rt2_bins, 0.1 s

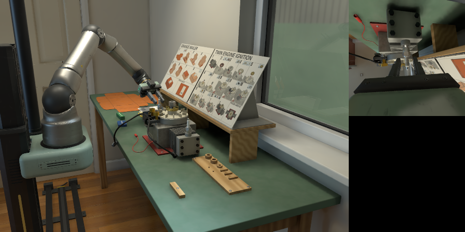R 504 254 154, 24 -83 -51, 96 28 0, 33. Base. Camera 42 -1212 539, 33 90 -29, 94 -35 0

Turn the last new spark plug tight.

0 128 128 126 144 133 128 179 128 128 128
